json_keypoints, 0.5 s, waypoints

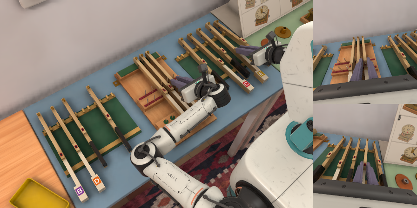R 510 -381 925, 81 -7 -58, -9 -100 0, 12. L 547 -43 948, 81 -6 -59, -7 -100 0, 17. Base. Camera 72 448 1870, 41 -33 -85, -63 -78 0
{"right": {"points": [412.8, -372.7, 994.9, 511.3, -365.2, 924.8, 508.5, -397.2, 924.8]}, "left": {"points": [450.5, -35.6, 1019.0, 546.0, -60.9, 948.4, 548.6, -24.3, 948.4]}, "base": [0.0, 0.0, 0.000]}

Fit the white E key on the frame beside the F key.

{"right": {"points": [414.3, -350.9, 1062.8, 512.3, -349.5, 992.8, 510.6, -369.4, 992.8]}, "left": {"points": [451.0, -11.5, 1049.7, 546.4, -36.8, 979.1, 549.0, -0.2, 979.0]}, "base": [-0.3, -0.1, 0.000]}
